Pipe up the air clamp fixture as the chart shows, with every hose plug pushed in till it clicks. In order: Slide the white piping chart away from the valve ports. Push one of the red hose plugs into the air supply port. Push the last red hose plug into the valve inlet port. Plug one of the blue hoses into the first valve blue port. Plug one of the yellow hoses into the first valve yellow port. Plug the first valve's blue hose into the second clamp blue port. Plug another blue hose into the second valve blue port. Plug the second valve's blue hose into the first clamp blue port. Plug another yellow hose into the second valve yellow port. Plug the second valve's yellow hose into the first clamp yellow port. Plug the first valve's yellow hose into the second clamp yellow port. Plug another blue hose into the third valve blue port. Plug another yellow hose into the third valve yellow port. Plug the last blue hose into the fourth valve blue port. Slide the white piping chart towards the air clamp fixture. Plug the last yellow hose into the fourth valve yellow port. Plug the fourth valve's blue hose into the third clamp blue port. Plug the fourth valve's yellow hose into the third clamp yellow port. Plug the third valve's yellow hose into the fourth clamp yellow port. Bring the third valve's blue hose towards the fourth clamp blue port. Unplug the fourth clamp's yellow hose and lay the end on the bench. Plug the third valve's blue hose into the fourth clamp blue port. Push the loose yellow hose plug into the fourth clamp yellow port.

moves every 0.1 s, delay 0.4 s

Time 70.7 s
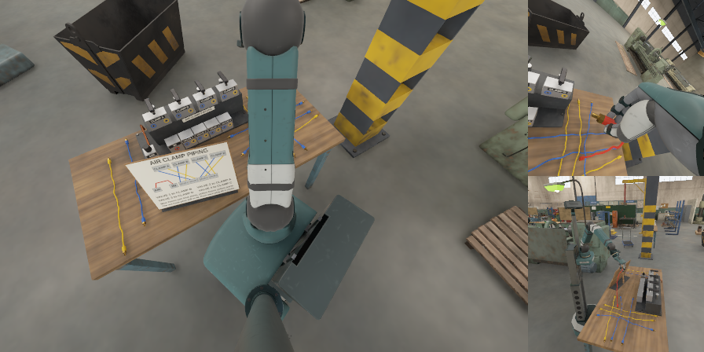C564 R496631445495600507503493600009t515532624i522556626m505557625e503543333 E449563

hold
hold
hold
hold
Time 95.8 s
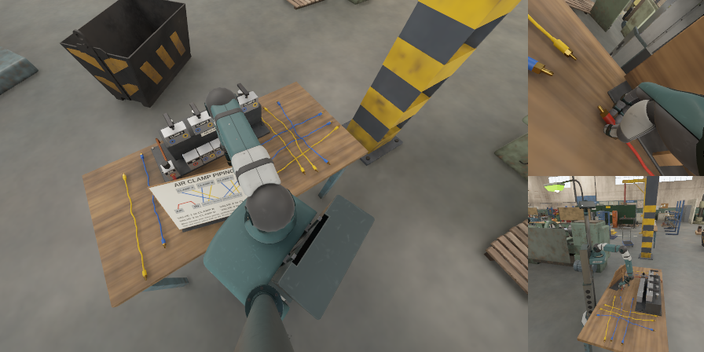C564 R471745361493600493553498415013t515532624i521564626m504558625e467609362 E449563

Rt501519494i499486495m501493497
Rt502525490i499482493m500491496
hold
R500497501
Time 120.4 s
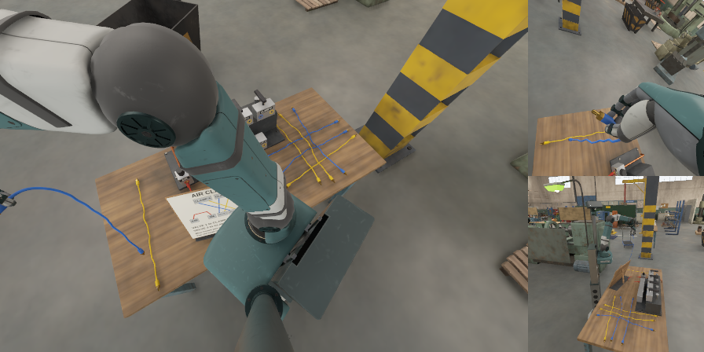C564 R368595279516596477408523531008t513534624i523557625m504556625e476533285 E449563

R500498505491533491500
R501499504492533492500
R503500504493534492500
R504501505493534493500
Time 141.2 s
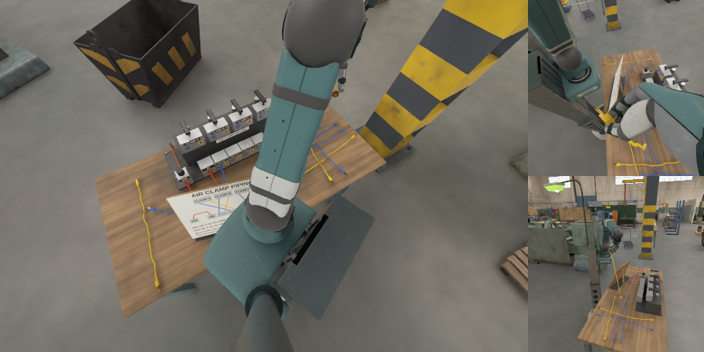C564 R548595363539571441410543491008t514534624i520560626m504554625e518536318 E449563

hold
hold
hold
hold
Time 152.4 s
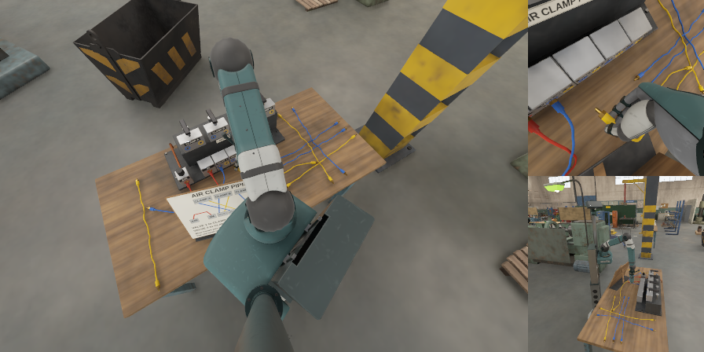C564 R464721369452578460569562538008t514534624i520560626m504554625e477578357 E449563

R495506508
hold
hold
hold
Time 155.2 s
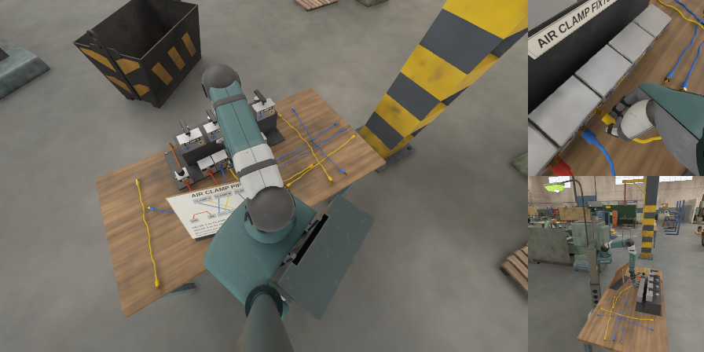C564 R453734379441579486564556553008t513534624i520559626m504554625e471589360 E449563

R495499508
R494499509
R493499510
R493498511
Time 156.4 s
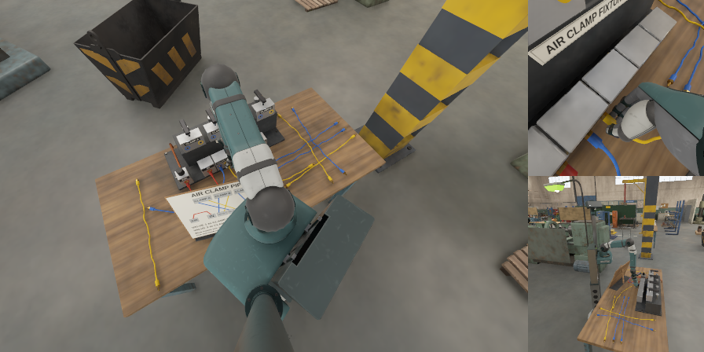C564 R451734382441579485564557552008t511534624i519559626m503554625e470589360 E449563

R499500501500500500500
R501500498
R501500498500500500500
R500500499
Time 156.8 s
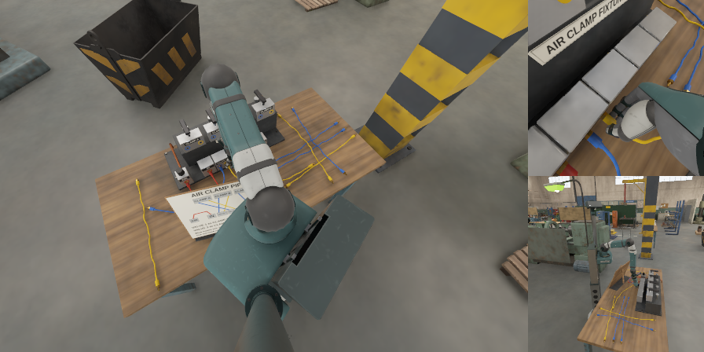C564 R451734382441579485564557552008t512534624i519560626m503554625e470589360 E449563

hold
hold
hold
hold
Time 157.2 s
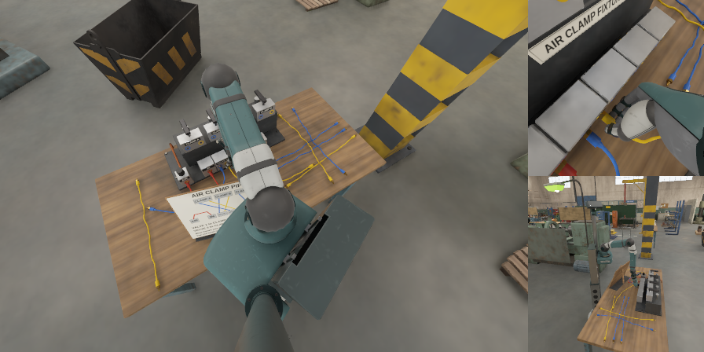C564 R452734381441580485564557552008t513534624i520559626m504554625e471589359 E449563

R500500499
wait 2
Rt504522492i500484494m501493497
Rt503511496i501493497m501501498
Rt502498499i501503499m500509500
R500500499t501494500i500507499m500511500
Rt501493500i500506499m500511500
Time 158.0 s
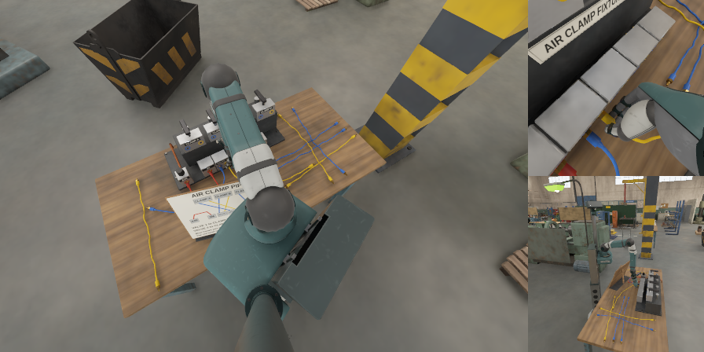C564 R452734380441580485564557552008t514534624i520559626m504554625e471589359 E449563

Ri500505500m500506500
Rt500498500i500502500m500502500
hold
R504496499500501500500i500499500
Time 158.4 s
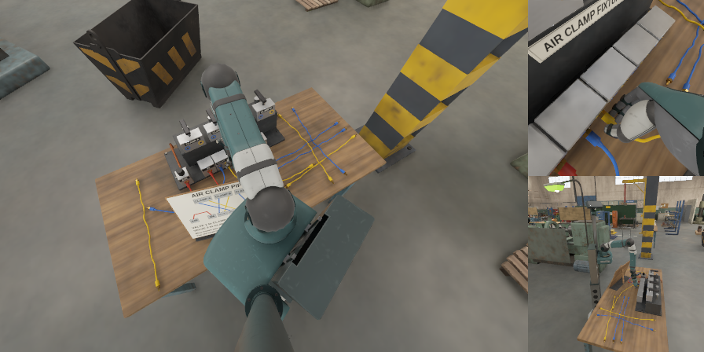C564 R452734380441580485564557552021t515529624i521565625m504565625e471589359 E449563

R511488497500502500500
R519479490500504500500
R526470480500504500500
R515470471501496499500
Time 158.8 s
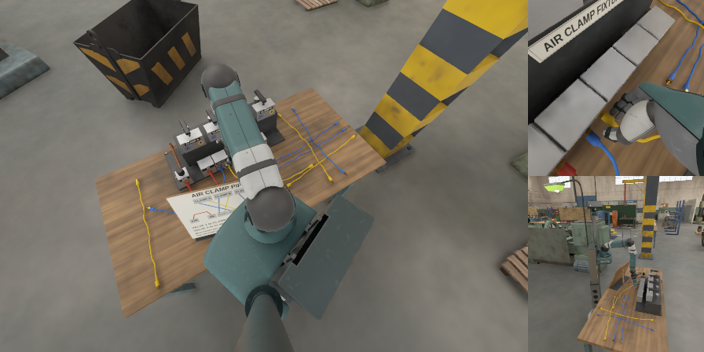C564 R453733380441580485564557551025t515527624i521567625m504567625e471588359 E449563

R489478467503482498500
R465488468504472497500
R452494472504467497500
R448497475504465497500
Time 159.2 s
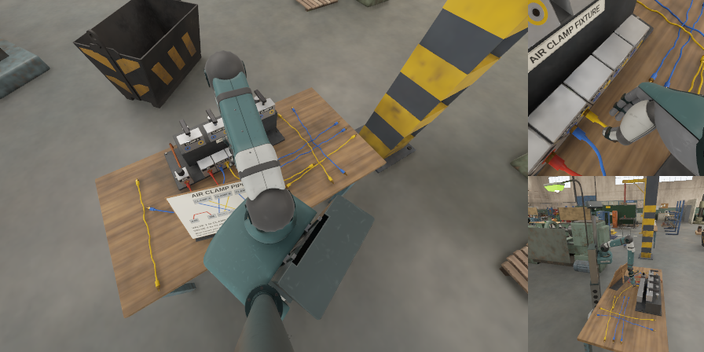C564 R460723373441580487565556551024t515527624i521566625m504567625e476577357 E449563

R447498475505465498500
R446499474506465498500
R445499474506465498500
R443499474506465498500
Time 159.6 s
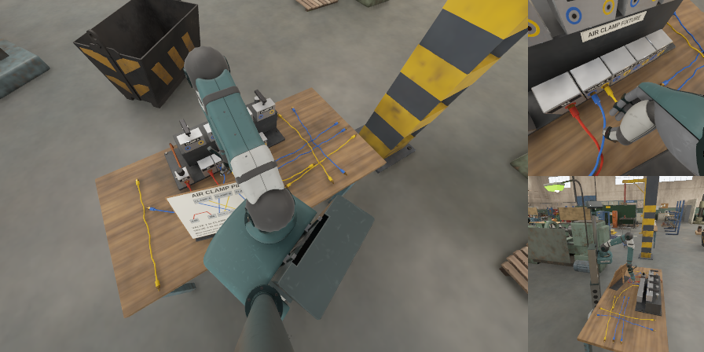C564 R445719360455583468538550577024t515527624i521566625m504567625e464574348 E449563

R442499474506465498500
R441499474507465498500
R439500474507465499500
R437500475508465499500
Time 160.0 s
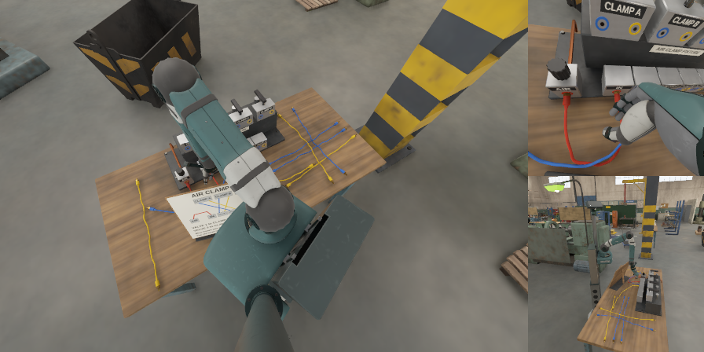C564 R422719348480588457491542590024t515527624i521566625m504567625e450574337 E449563

R435500477508466499500
R433501479509467499500
R431502481509467500500
R432504483509468500500
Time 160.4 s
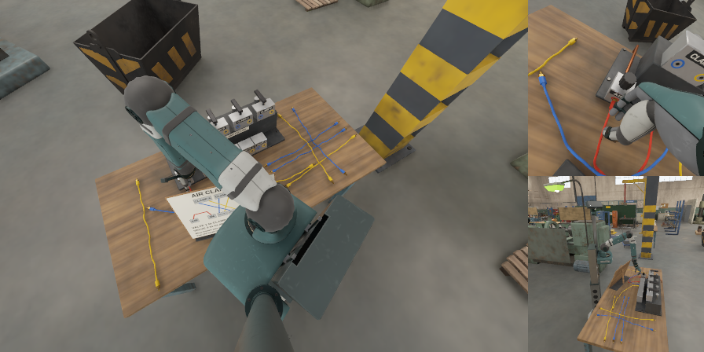C564 R401719340500592461452534581024t515527624i521566625m504567625e439577325 E449563

R435506485509471500500
R448515489508477500500
R468527493505486501500
R485532496502494501500
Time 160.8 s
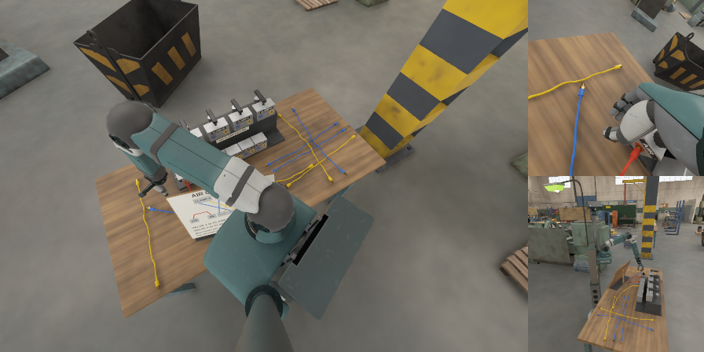C564 R375720333517596478420526554024t515527624i521566625m504567625e430585316 E449563

R494527498501498501500
R498517500
R500507500
hold
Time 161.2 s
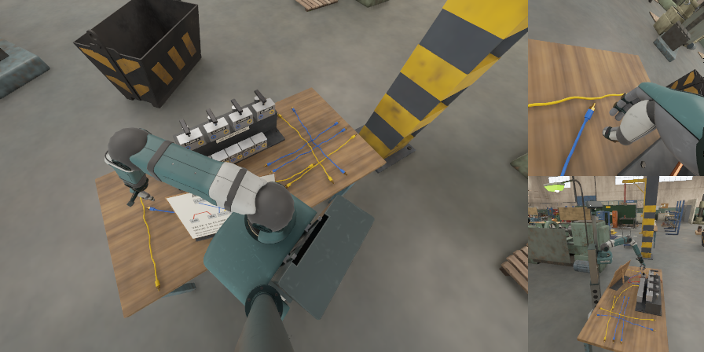C564 R360729330521597489410524536024t515527624i521566625m504567625e424599312 E449563

hold
hold
hold
hold
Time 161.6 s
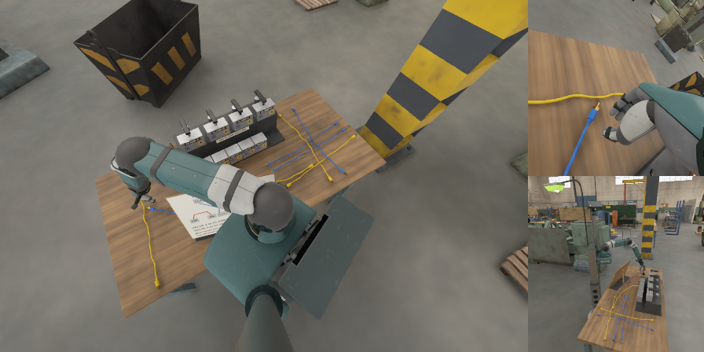C564 R359734330520597490409523535024t515527624i521566625m504567625e424603312 E449563

R500500501
hold
R500500501
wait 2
Rt500504500i500496500m500495500
hold
Rt500504500i500496500m500495500
Rt500504500i500496500m500495500
Ri500496500m500495500
Rt500503500i500496500m500495500
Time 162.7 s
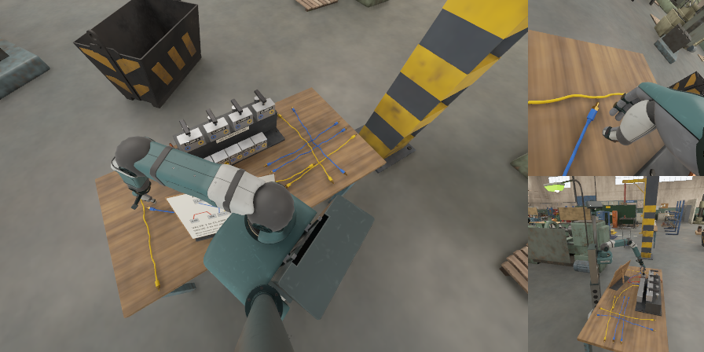C564 R359734330520597490409523536021t515529624i521564625m504564625e424604312 E449563

Rt500504500i500496500m500495500
Rt500504500i500496500m500495500
Rt500504500i500496500m500495500
Rt500504500i500495500m500496500
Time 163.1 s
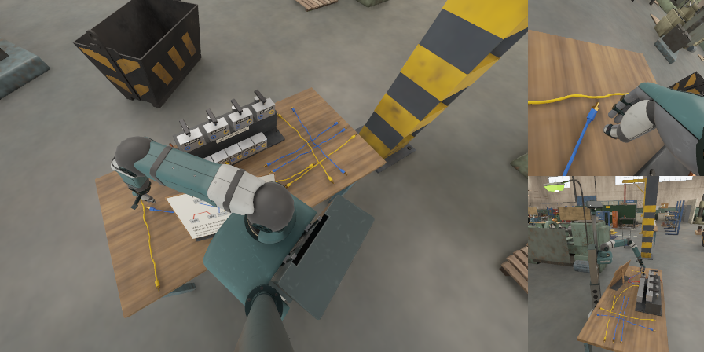C564 R359734330520597490409523536011t515533624i521559625m504558625e424604312 E449563

Rt500504500i500495500
Rt500504500
R500501500t500504500
R500510500t500503499i500497499m500498499
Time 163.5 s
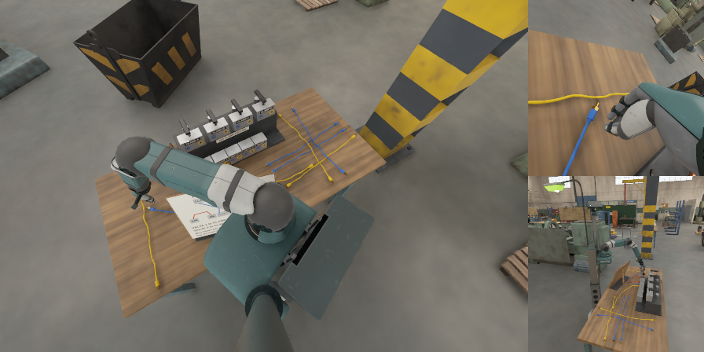C564 R359734330520597490409523536001t515537624i521555625m504552625e424604312 E449563

R500519499t500506498i499494498
R500525496500499500500t500504499i500496499
R500524491500498500500
R499515480500497500500
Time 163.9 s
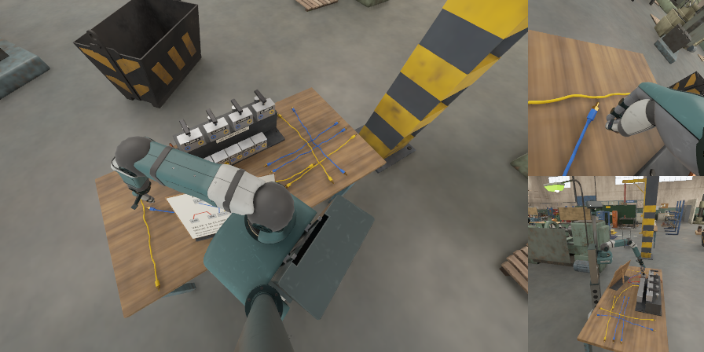C564 R359734330520597490409523536000t515541625i521552626m504551625e423605312 E449563

R499505470500495501500
R500500465500494501500
R502500465500493501500
R504500466500494501500
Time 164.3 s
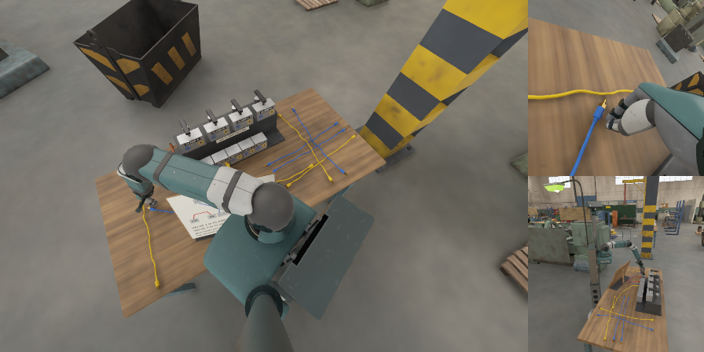C564 R359744327521597490409523534000t515541625i522551626m504550625e423613310 E449563

R506500465500494502500
R508500465501494503500i499497499
R510500466501494503500
R512500467500494504500
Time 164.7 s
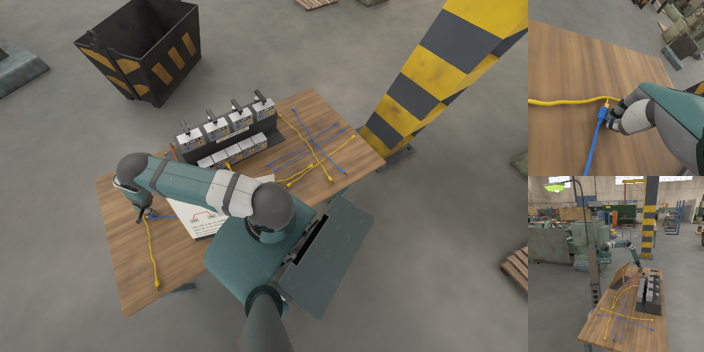C564 R360744314520598492406522526000t515541625i522551626m504550625e421610303 E449563

R514501467500494504500t501503499
R516501468500494504500
R517500469500494505500
R520500469500494505500
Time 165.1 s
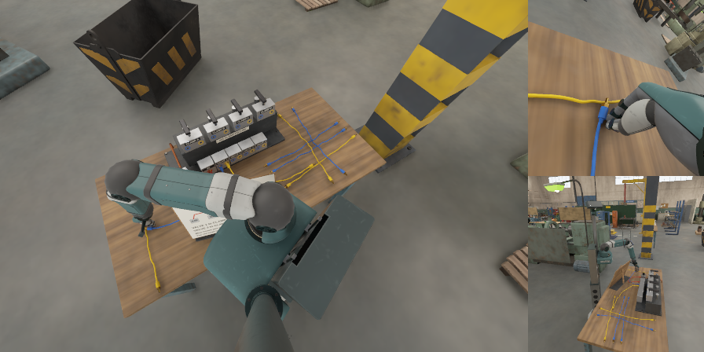C564 R363744300517598495403517518000t515541625i521551626m504550625e419607295 E449563

R521501471500494505500
R523501473500494505500
R524500474500494505500t501505498i500496498
R526500475500495504500t501506498i500495498
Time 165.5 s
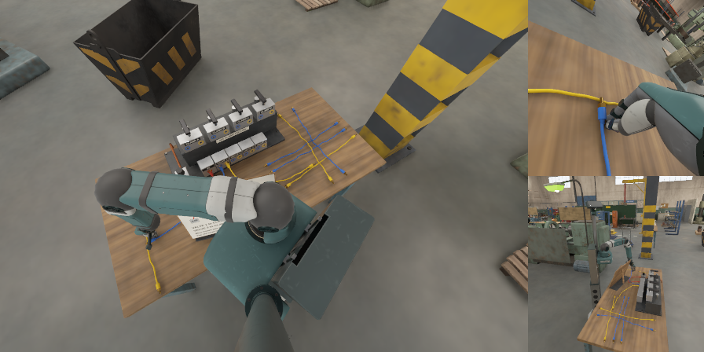C564 R370744287510599496401510509000t515541625i521551626m504550625e419604288 E449563

R525498478499495504500
R517488485t501506498
R507477493
R499475499498502500500i499495498
